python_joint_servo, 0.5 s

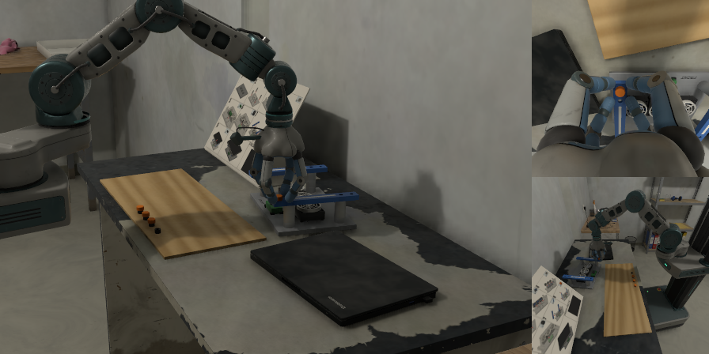R joints -28 56 46 82 0 51 -55, 614 -138 98, 0 0 -100, 89 46 0, 32, tips 0 -25 157, 26 0 157, 0 26 157, -27 0 157. Torso joints 581. Base. Camera -232 -1392 641, 52 80 -32, 84 -54 1
arm.servo_j([-0.493, 0.982, 0.803, 1.438, 0.001, 0.896, -0.964])
arm.gripper.move(0.032)
arm.move_thumb(0.000, -0.025, 0.157)
arm.move_index(0.026, 0.000, 0.157)
arm.move_middle(0.000, 0.026, 0.157)
arm.move_ring(-0.027, 0.000, 0.157)
torso.move(0.581)
base.move(0.000, 0.000, 0.000)

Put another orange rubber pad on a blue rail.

arm.servo_j([-0.536, 1.024, 0.703, 1.519, 0.003, 0.918, -0.975])
arm.move_index(0.026, 0.000, 0.158)
arm.move_middle(0.000, 0.025, 0.158)
arm.move_ring(-0.026, 0.000, 0.158)
